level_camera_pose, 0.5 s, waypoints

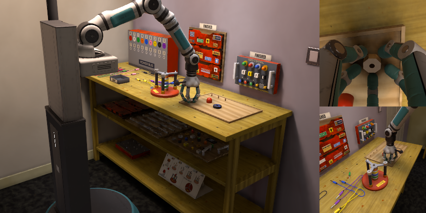R 193 678 1964, 0 100 0, 40 0 92, 38, tips 0 -27 147, 25 -9 146, 16 22 146, -16 22 146, -26 -8 147. Base. Camera 704, 0 35 94, 100 -1 0
R548670741500600500540500592038t500500500i500500500m500500500r500500500l500500500 B500500500

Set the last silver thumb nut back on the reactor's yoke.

R548670741500600500540500592023t500509500i493503501m495494501r505494501l508503500
